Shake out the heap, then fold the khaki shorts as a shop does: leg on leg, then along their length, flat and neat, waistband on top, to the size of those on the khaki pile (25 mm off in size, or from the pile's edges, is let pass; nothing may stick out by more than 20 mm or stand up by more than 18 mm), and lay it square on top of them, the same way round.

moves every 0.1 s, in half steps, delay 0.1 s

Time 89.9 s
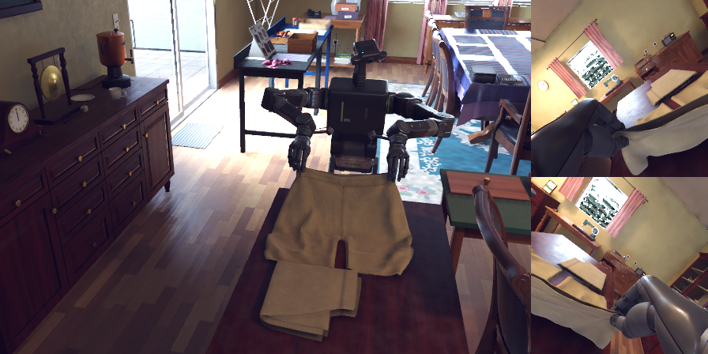C526 R541703687490587451481450415000t515538625i521550626m503548625r487547622l472549609e515669803 L623704668490587451518550585000t516460625i522447626m506449628r488453622l472451610e695684762

R495498478 L495496478 B488500500
R494500480 L495498478 B488500500
R495496482 L496496480 B488500500
R495494482 L497496483 B489500500
R496494485 L496494485 B490500500
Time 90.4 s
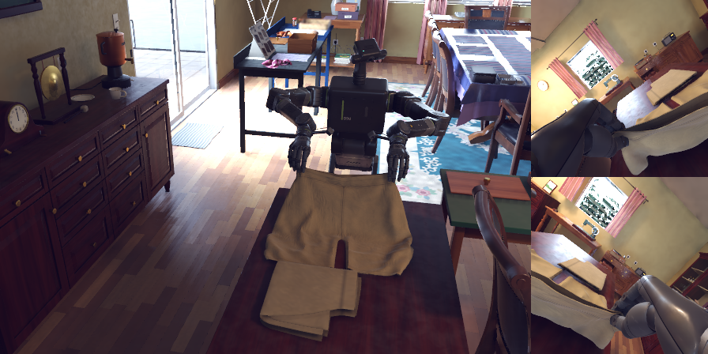C526 R541703687490587451481450415000t515538625i521550626m503548625r487547622l472549609e521670805 L623704668490587451518550585000t516460625i522447626m506449628r488453622l472451610e691684766

R496496485 L496496485 B491500500
R498500486 L495498487 B492500500
R496498489 L496498489 B493500500
R497496492 L498496490 B493500500
R497496492 L500496491 B494500500
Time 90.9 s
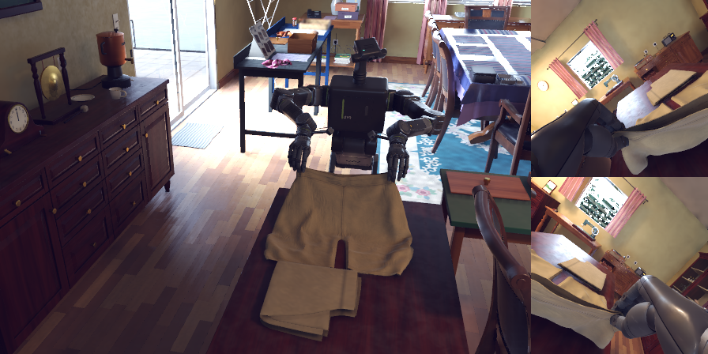C526 R541703687490587451481450415000t515538625i521550626m503548625r487547622l472549609e525671807 L623704668490587451518550585000t516460625i522447626m506449628r488453622l472451610e687684770

R499496493 L498496495 B495500500
R498496495 L500498496 B496500500
R500498496 L498498495 B496500500
hold
L499496502 B498500500
